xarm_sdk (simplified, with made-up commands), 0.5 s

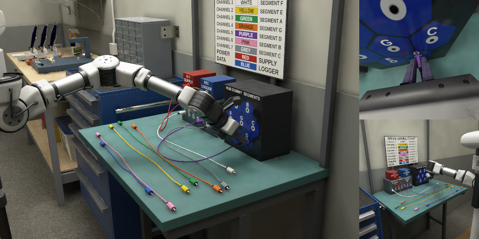R 978 28 60, 68 22 -70, 32 -95 0, 14. Base. Camera 568 -1188 563, 15 94 -32, 98 -17 -4
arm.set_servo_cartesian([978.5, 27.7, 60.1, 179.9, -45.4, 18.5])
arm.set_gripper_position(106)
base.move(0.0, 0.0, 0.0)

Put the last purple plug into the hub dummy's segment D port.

arm.set_servo_cartesian([977.6, 27.4, 60.0, 180.0, -45.7, 18.6])
arm.set_gripper_position(222)
base.move(-0.4, 0.0, 0.0)
